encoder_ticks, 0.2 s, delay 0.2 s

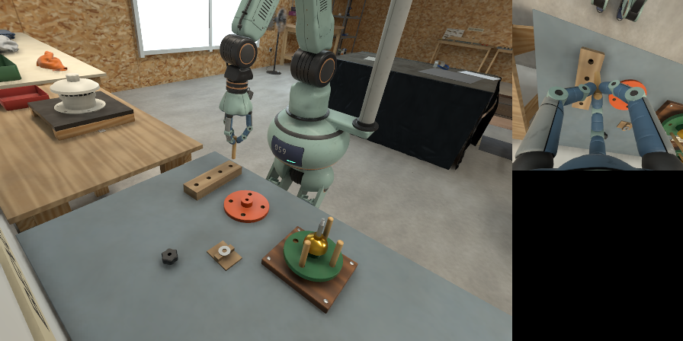R joints 8 9 136 2 28 -87, 309 -44 943, 0 0 -100, 22 98 0, 6, tips 0 -11 145, 10 5 145, -10 5 145. Torso joints 284. Base. Camera 846 460 1312, -67 -51 -55, -65 76 9
2136,2145,3595,2072,2371,1061,6,0,-11,145,10,5,145,-10,5,145,284,0,0,2048

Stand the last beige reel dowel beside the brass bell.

1968,2136,3509,2033,2466,1219,18,0,10,132,-18,-10,123,17,-10,124,284,0,0,2048
